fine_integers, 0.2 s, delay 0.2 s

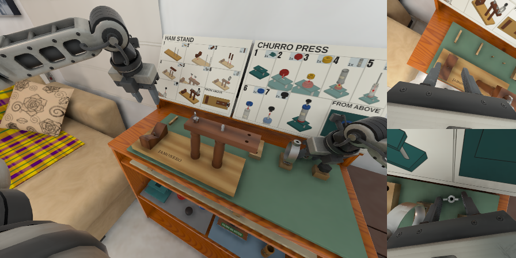R 598 -175 31, 41 15 -90, 35 -94 0, 47. L 432 356 210, 39 11 -91, 24 -97 -1, 50. Base. Camera 117 38 424, 70 34 -62, 44 -90 0
59793,-17461,3062,-29388,-5236,-6818,4712,43219,35644,21024,-29935,-3597,-6341,5005,0,0,0

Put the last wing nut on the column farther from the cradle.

59803,-17449,4015,-29390,-5231,-6817,3474,43227,35645,21002,-29936,-3599,-6341,5005,8,-1,-2
